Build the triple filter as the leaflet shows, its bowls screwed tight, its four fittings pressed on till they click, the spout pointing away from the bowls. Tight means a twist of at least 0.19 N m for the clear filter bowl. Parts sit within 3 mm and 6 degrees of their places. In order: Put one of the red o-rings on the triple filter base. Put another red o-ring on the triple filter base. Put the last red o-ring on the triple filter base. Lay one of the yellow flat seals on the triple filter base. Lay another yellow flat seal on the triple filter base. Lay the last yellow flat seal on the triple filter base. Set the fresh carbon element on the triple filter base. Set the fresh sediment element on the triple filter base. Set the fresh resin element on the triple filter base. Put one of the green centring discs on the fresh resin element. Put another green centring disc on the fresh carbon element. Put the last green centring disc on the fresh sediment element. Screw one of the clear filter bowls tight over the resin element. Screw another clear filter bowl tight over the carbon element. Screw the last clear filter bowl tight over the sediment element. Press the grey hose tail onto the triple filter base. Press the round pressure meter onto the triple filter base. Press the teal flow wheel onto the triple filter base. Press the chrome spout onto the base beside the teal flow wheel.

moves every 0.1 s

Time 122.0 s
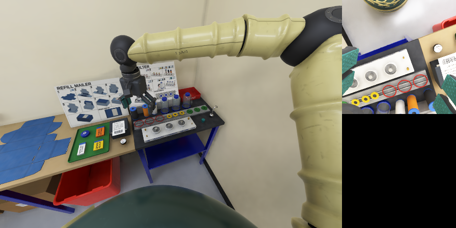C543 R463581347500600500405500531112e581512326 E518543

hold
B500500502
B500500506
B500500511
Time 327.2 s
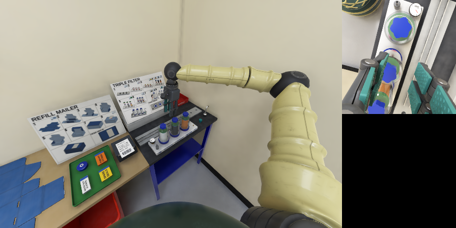C539 R499602387494600495438500579042e616548356 E484539

R545506529
R544509529500500501500
R543512529499500501500e525515485
R543514528e522515486
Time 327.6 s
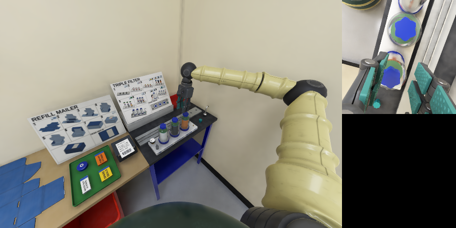C539 R519607400492599494438500579042e629554348 E484539

R543517528500500500500e520512486
R542519527500500501500e518513487
R540522526e515513489
R539525526500500501500e513512490
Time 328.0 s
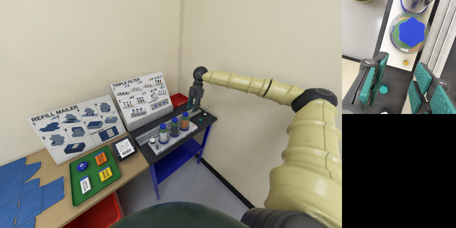C539 R538616413490599493438500579042e637560342 E484539

R539527526499500501500e512514491
R537529524
R535533522500500500500
R532536521500500501500
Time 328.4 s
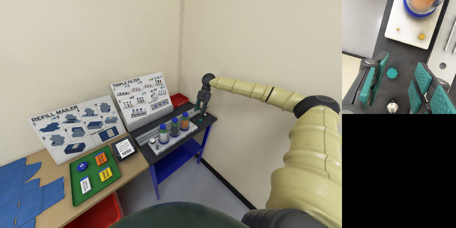C539 R555630423489599491438500579042e641566339 E484539

R527539518499500501500
R522541515499501501500
R514536509500501501500
R505525503
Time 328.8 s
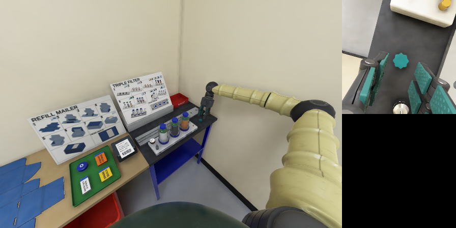C539 R563647429486598489439500579042e642571339 E484539

R500514500
R499505500500500500500
hold
hold
hold
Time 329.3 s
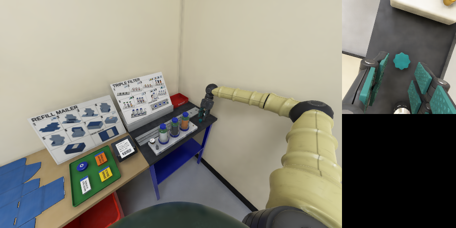C539 R563649429486598489439500579042e641572339 E484539

hold
R499499499
R498498499
hold
hold
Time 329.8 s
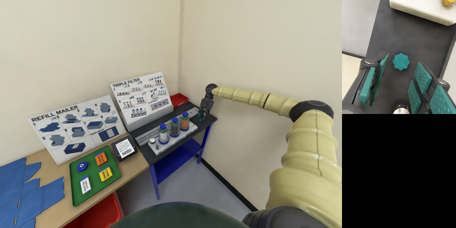C539 R563649429486598489439500579042e641572339 E484539

R499501500
R500508500
R500516499
R499517499
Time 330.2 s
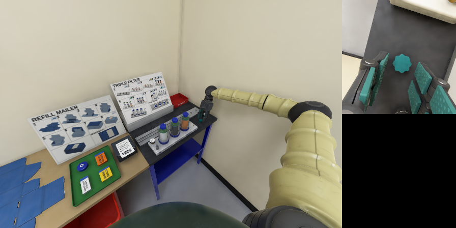C539 R563654429486598489439500579042e641573340 E484539

R499513500
R499506500
hold
R500500499
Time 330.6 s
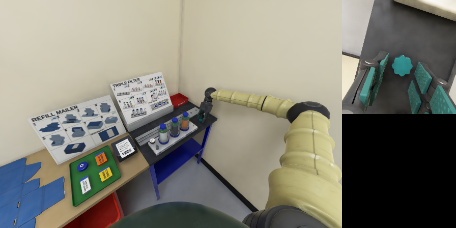C539 R563656429486598489439500579042e641574340 E484539

R500500499500500500474
hold
hold
hold
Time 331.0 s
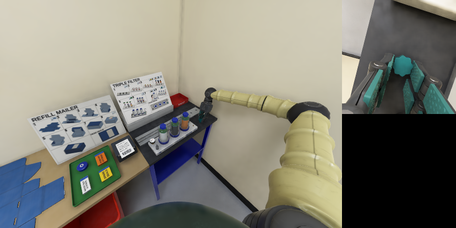C539 R563657429486598489439500579026e641574340 E484539

hold
hold
R492487492e503499497
R484475483e505496495
R476471474
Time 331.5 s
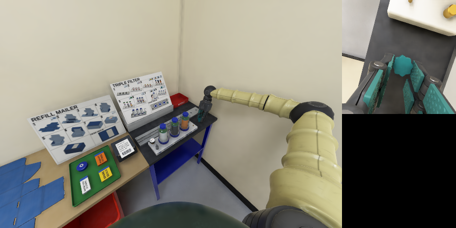C539 R558650424486599490439500579026e642573339 E484539

R471476468
R472482468
R476488474
R484493483
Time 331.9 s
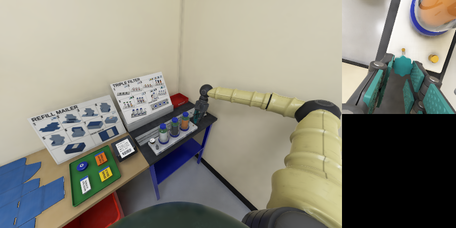C539 R547643412487599490439500579026e643570337 E484539

R491496491
hold
hold
hold
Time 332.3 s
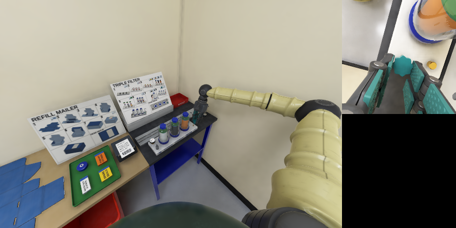C539 R546642410486598489439500579026e643570337 E484539

R499500499
hold
R498501499
R497503498
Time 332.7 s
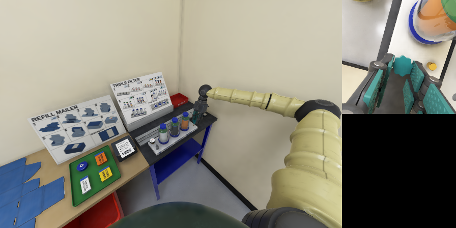C539 R546643410486598489439500579026e643570337 E484539

R496504498
R497504498
R497504498
R498504498
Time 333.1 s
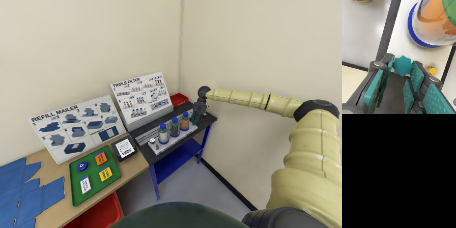C539 R545645409486598489439500579026e643570338 E484539

R499504499
R500505500
R500505500
R499505500
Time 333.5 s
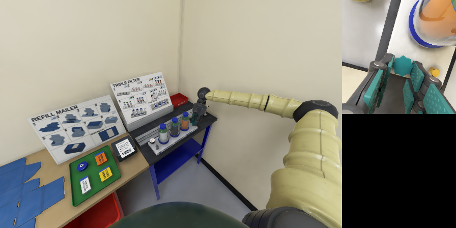C539 R545647409486598489439500579026e643571338 E484539

R499505500
R500504499
R500504499
R499505500
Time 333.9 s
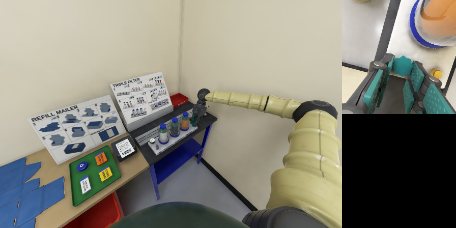C539 R545649409486598489439500579026e643571338 E484539

R499506500
R499507500
R499500500
hold
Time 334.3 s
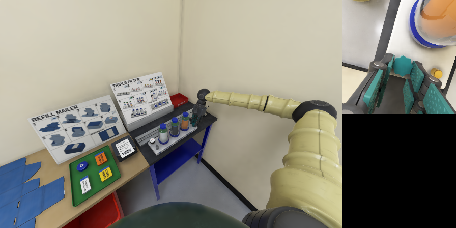C539 R545649409486598489439500579026e642571338 E484539

hold
hold
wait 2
R499500499500500500514
R499500499500500500511
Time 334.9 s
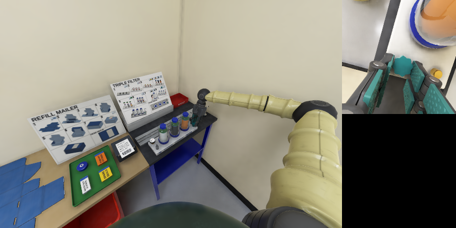C539 R545649409486598489438500579027e643571338 E484539

hold
hold
R500494501501499499500
R502481503502498498500
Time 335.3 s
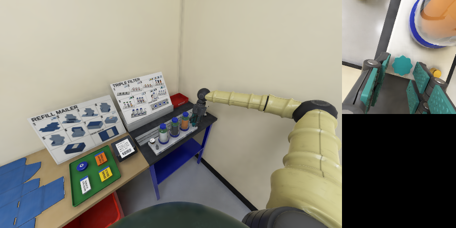C539 R545647410487599490438500578037e642571338 E484539

R506469508502497497500
R513465517503495496500
R520467526504494496503
R525474532504495496503
